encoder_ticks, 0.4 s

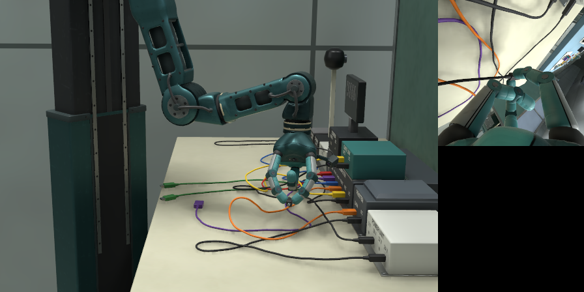R joints -27 11 98 -3 -108 83, 457 73 78, 37 -57 -73, 40 -62 68, 20, tips 0 29 103, 12 7 149, -11 7 150. Torso joints 790. Base. Camera 1223 -898 480, -69 69 -23, 70 71 1
1740,2170,3163,2012,816,2996,20,0,29,103,12,7,149,-11,7,150,790,0,0,2048

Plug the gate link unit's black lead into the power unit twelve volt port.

1760,2168,3165,2015,815,2931,5,0,29,103,-3,-1,140,3,-2,141,790,0,0,2048
